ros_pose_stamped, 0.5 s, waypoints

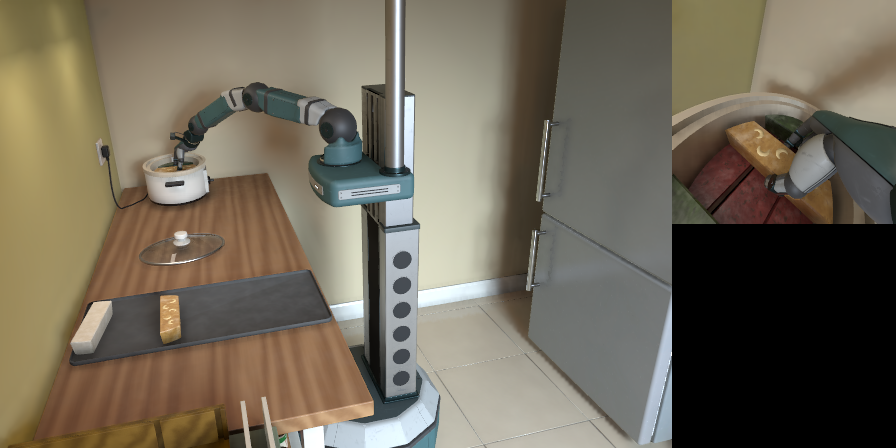R 585 -615 107, 34 8 -94, 24 -97 0, 25, tips 14 19 124, 14 73 125, 6 45 63. Base. Camera 437 1579 711, -20 -90 -38, -97 24 -4
pose: {position: {x: 0.5850, y: -0.6153, z: 0.1066}, orientation: {x: -0.977, y: -0.118, z: -0.175, w: 0.020}}
gripper: {position: 0.0246}
thumb: {thumb_x: 0.0135, thumb_y: 0.0195, thumb_z: 0.1240}
index: {index_x: 0.0141, index_y: 0.0728, index_z: 0.1249}
middle: {middle_x: 0.0063, middle_y: 0.0453, middle_z: 0.0629}
base: {forward: 0.0000, left: 0.0000, turn_left: 0.000}

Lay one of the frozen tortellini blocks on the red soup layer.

pose: {position: {x: 0.5840, y: -0.6151, z: 0.1060}, orientation: {x: -0.977, y: -0.119, z: -0.174, w: 0.021}}
gripper: {position: 0.0317}
thumb: {thumb_x: 0.0130, thumb_y: 0.0154, thumb_z: 0.1240}
index: {index_x: 0.0137, index_y: 0.0783, index_z: 0.1251}
middle: {middle_x: 0.0064, middle_y: 0.0444, middle_z: 0.0629}
base: {forward: -0.0002, left: 0.0000, turn_left: 0.001}
